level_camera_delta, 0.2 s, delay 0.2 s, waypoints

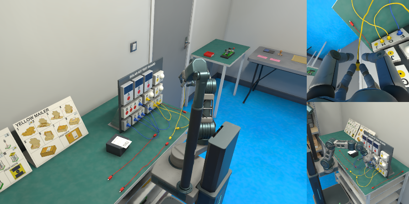R 277 922 1747, -15 85 50, -86 -37 36, 28, tips 0 -29 157, 28 0 158, 0 18 159, -19 0 159. Base. Camera 1214, 2 53 85, 100 -4 0

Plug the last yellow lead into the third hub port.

R459590511496478499485t500499500i500500500m500483492r517500492 B500500501
